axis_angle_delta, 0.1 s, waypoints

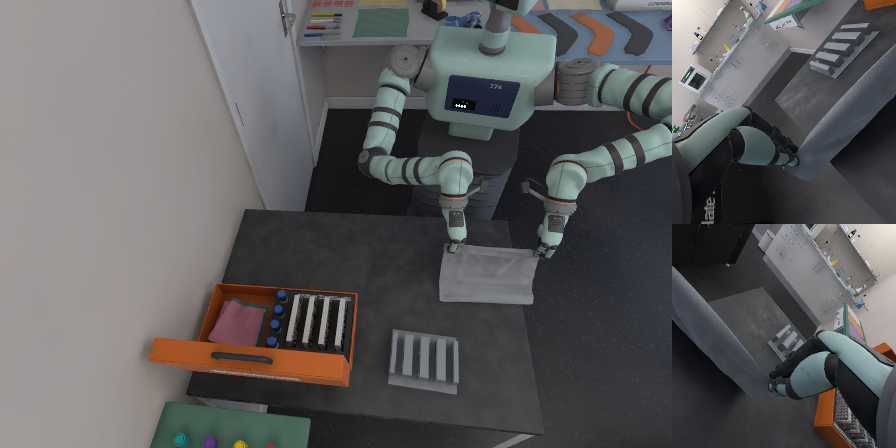R 538 15 162, 0 0 -100, 96 27 0, 0, tips 12 31 105, 18 41 105, 2 41 105. L 496 215 160, 1 -1 -100, -99 -12 -1, 0, tips 11 -33 106, 18 -43 106, 4 -43 107. Base. Camera 1118 -35 1010, -54 -25 -80, -32 94 -8

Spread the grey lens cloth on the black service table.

right position: -0.5 -0.2 -0.4; rotation: -0.49 0.65 -0.58 0.4; thumb: 0.3 2.3 -1.0; index: -0.2 -1.5 -0.7; middle: 0.1 -0.5 -0.3
left position: -0.6 -0.1 -0.4; rotation: 0.07 0.99 0.08 0.3; thumb: 0.4 -2.8 -1.1; index: -0.2 1.7 -0.7; middle: 0.0 1.0 -0.5
base: 0.0 0.0 0.0
